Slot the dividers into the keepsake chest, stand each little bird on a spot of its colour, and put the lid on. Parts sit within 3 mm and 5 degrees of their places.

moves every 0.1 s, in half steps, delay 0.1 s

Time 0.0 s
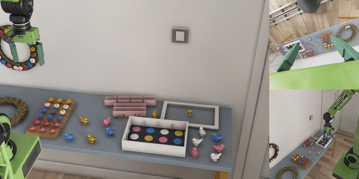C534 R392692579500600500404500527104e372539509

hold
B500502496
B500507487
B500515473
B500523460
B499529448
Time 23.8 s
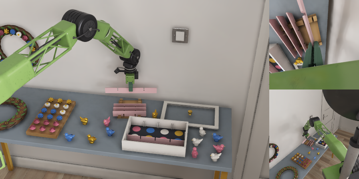C534 R493816700500600500504500600003e438676636

R543498405501500502500
R544498402
R544500400
R544500400
R543498398
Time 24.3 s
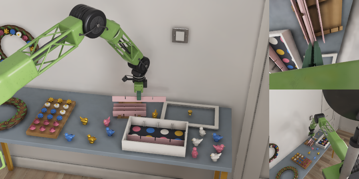C534 R506816674500600500504500600003e451666622

R543500398
R544500400
R544498400
R544498400
R542502403
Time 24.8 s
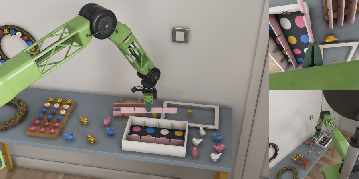C534 R517816649500600500504500600003e462660606

R541504410
R534506422
R520516448
R510524475
R504518494
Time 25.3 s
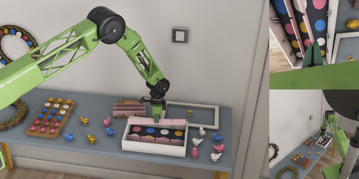C534 R525819632499600500504500600003e470661595

hold
hold
hold
R500512500
R498522501
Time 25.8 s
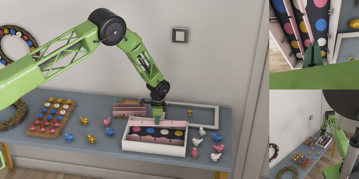C534 R525821632500600500504500600003e471662596

R498522501500508500500
R500510500499516498500
R500504500500520500500
R500508500500518500500
R500514500500512500500
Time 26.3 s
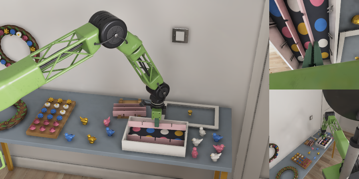C534 R525825632500600500517500599003e471665596

R500518500
R500524500
R499528498
R500528500
R500526500
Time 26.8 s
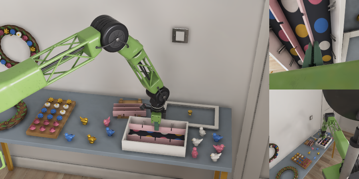C534 R525832632500600500519500598003e472671597

R500526500
R500522500
R500512500
hold
R500502500
hold
